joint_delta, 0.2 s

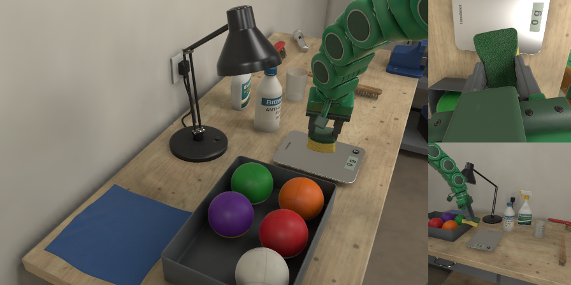R joints 27 0 -12 30 17 15 42, 459 -231 149, 9 -28 -95, -97 -23 -3, 45. Camera 302 620 703, 38 -72 -58, -89 -46 -1

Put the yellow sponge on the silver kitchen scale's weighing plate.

R556522500486495497507498
